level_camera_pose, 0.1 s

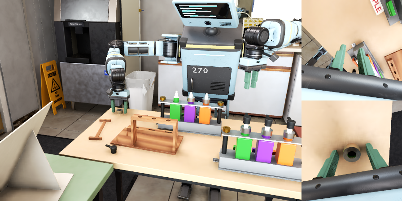R -175 562 1382, 0 100 0, -97 0 25, 61. L 425 325 1086, 0 100 0, -89 0 -46, 27. Base. Camera 576, 0 34 94, 100 0 0
R456640596500600500403500525061 L606581521500600500411500454027 B500500500

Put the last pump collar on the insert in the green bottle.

R456640596500600500403500524032
